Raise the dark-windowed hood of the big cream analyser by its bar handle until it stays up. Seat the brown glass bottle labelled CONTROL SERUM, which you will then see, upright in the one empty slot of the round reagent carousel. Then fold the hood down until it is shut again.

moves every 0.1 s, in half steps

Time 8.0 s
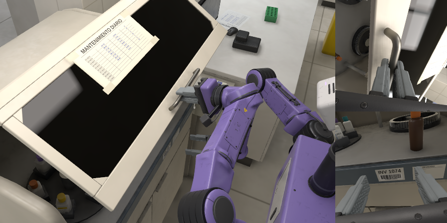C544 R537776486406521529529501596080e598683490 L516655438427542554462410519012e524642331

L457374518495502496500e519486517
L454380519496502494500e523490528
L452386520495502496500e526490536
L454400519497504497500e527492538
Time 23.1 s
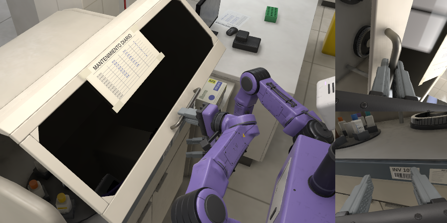C544 R535776481402520508508500600066e591682487 L519681436424532557470406514012e521647333

L496640500499498506500e490538546
L492640503498498505500e491544551
L487642505498498505500e491552555
L482642507498500505500e491558555
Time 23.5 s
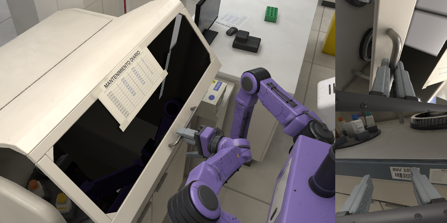C544 R535776481402520508508500600066e591682486 L519704437423527558475404512012e520654341

L476640509498498505500e493564556
L471636511499498506500e495570555
L466636513498498505500e500576555
L462634516499498508500e501580551
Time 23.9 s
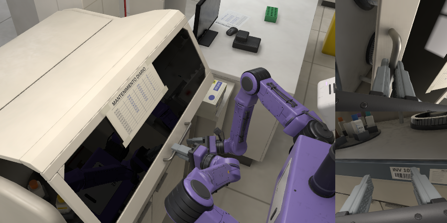C544 R535776481402520508508500600066e591682487 L516727438422521558481402509012e519666351

L457632518498498505500e506580546
L452630520499498506500e509586543
L446628522498498505500e513584539
L443622525499498506500e517588536
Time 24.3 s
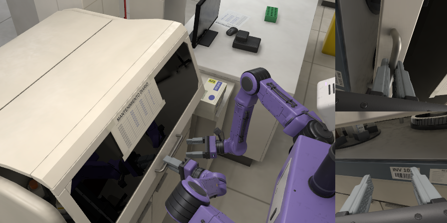C544 R535776481402520508508500600066e591682487 L508749442421516559485401507011e520681359

Re498500499 L440616526499498506500e522588534
L440608526499498506500e526586529
L443596525498498505500e530580526
L451578522498498504500e526568516
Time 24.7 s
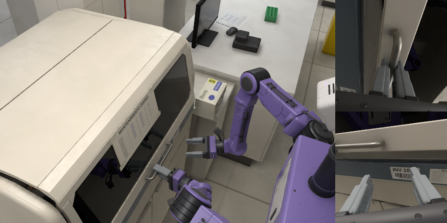C544 R535776481402520508508500600066e591682486 L500766446420511559490401505012e525697364

L465554515497498503500
L478534510
L487518505
L492510503496498500523
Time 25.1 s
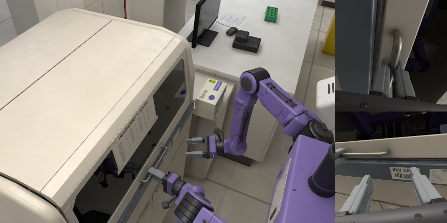C544 R535776481402520508508500600066e591682486 L495775448420508559492400504012e528704365

hold
hold
hold
L503496497
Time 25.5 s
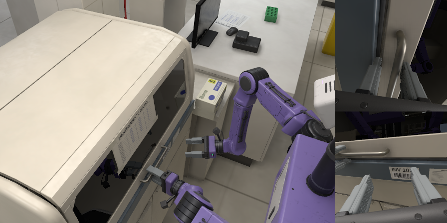C544 R534776481402521508508500600066e591682486 L493776449420510559492400506035e528705366

L511494490
L518494484
L531492470
L544486456
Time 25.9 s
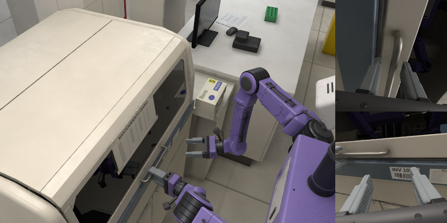C544 R535776481402520508508500600066e591682486 L496775446420510559492401506035e527703365

L555482446
R501498498 L559480441
L558480443
L553482445e474500469
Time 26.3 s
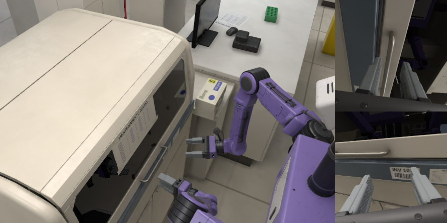C544 R535776481402520508508500600066e591682486 L505772437420510559492401506035e522699361

L543486458
L531490470
hold
L508498492
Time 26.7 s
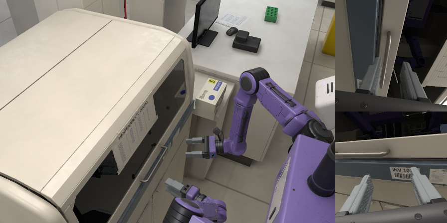C544 R534776481402520508508500600066e591682486 L512770429420510559492401506035e519700358

L501500498
hold
hold
hold
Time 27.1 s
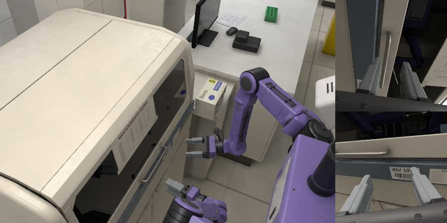C544 R534776481402521508508500600066e591682486 L512770429420510559492400506035e519700358

hold
hold
hold
L500500500501500498500
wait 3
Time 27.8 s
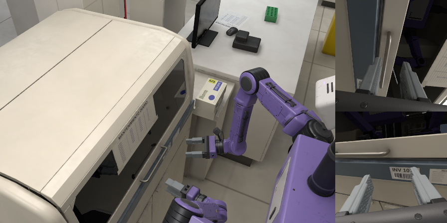C544 R534776481402520508508500600066e591682486 L512770429420510559491401506035e519700358

hold
hold
hold
hold
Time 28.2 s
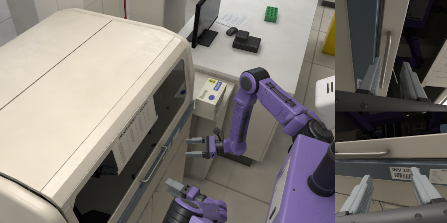C544 R534776481402520508508500600066e591682486 L512770429420510559491401506035e519700358

done
